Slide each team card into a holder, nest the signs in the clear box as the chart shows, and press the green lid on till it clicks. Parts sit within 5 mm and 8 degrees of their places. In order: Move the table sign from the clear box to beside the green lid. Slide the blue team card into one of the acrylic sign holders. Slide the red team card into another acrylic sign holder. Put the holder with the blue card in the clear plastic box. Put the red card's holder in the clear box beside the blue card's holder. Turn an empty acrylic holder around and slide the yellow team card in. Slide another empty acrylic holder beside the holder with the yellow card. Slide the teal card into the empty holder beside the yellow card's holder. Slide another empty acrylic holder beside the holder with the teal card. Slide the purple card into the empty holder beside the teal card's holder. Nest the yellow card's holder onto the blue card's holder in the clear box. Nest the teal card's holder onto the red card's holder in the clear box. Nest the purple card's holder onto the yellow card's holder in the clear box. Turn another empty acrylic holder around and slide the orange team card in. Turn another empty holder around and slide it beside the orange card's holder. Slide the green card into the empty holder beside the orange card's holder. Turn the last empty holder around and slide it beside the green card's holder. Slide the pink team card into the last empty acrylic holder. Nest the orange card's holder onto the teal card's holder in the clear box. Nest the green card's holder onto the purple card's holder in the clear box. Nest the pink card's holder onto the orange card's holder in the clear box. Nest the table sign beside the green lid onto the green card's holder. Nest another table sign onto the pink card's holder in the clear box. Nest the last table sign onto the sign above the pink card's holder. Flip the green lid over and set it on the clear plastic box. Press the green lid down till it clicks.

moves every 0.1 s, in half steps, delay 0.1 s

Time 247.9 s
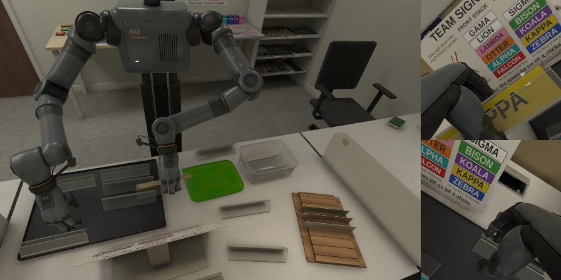C542 R402675344507595531531528409040t517518624i526575624m506575624r487541566e359621435 L478670373501600496470504595045t516508623i524446621m506446620r487447617e549600441

L594496556e579472565
L594500556e572468566
L594502556e569464573
L592502555e561460576
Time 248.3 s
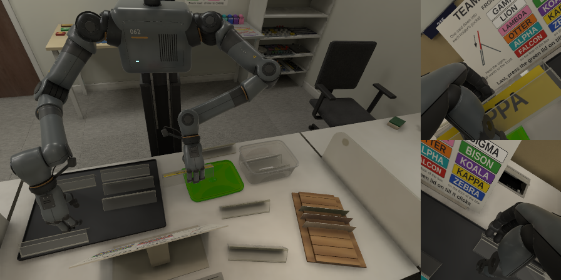C542 R402675344507595531531528409040t517518624i526575624m506575624r487541566e359621435 L498670385501600497470503595045t516508623i524446621m506446620r487447617e565593456

R500500500 L591500557e552456577
L591500557e547450579
L592500555502500501500
L592498555
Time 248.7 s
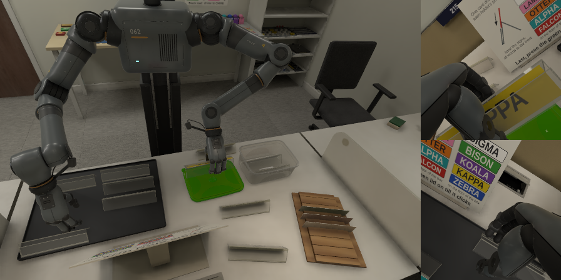C542 R402675344507595531531528409040t517518624i526575624m506575624r487541566e360621435 L517670397500600498470502595045t516508623i524446621m506446620r487447617e575583473

L594498556503500499500
L592500555
L590500554
L592500555
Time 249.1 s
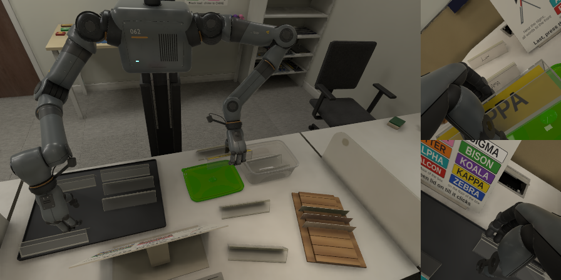C542 R402675344507595531531528409040t517518624i526575624m506575624r487541566e360621435 L537670409501600498470502595045t516508623i524446621m506446620r487447617e579570490

L592498555502500501500
L592498555
L593500553502498501500
L593500553
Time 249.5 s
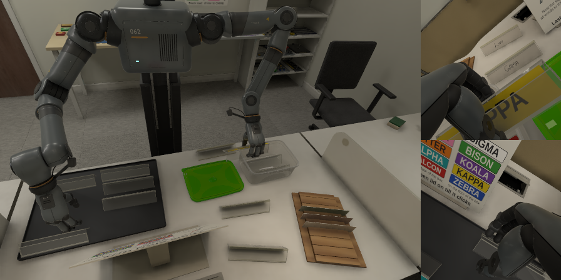C542 R402675344507595531531528409040t517518624i526575624m506575624r487541566e360621435 L557670420500600499470501595045t516508623i524446621m506446620r487447617e577558501

L591498552
L581498550502500501500
L567500542
L540500524503500499500
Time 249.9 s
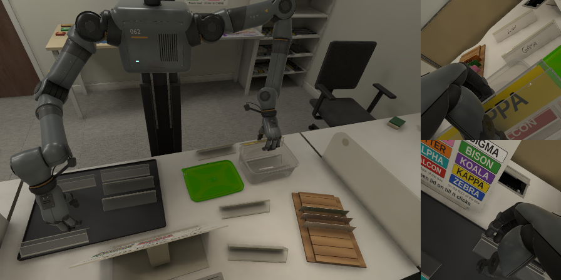C542 R402675344507595531531528409040t517518624i526575624m506575624r487541566e360621435 L574670430500600499470501595045t516508623i524446621m506446620r487447617e574550506

L514500508
L500500500
hold
R502500505t500499500i500502500m500502500 L501500498
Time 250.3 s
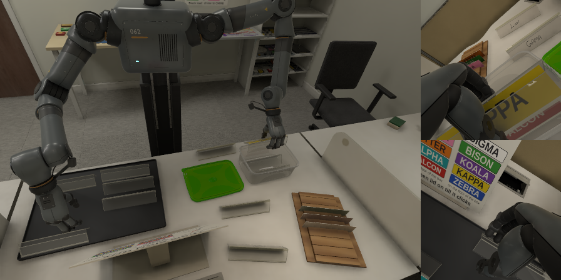C542 R402675344507595531531528409040t517518624i526575624m506575624r487541566e360621435 L576670431500600500470500595045t516508623i524446621m506446620r487447617e574550506

R514502534496504498500 L503502488490500498500
R526504566494508498500 L508504475481500494500
R534506587494510498500 L511506470477500492500
R538508595494510498500 L512506466475502493500
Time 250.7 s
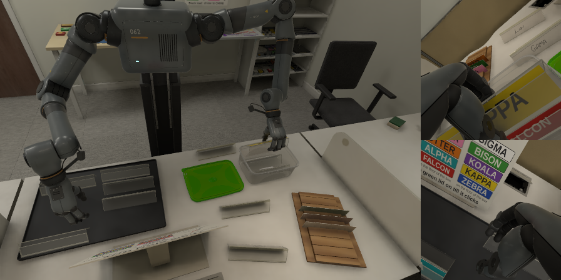C542 R407676356510596528526524407042t517518624i526576624m506577624r487541566e356625446 L578671426504599489470512595045t516508623i524446621m506446620r487447617e575553504

R535516585494508498500 L511508464473502493500
R529524565496506498500 L511510464473502493500
R515518535 L511514464473502491500
R505508513 L511520465475502492500e508544475
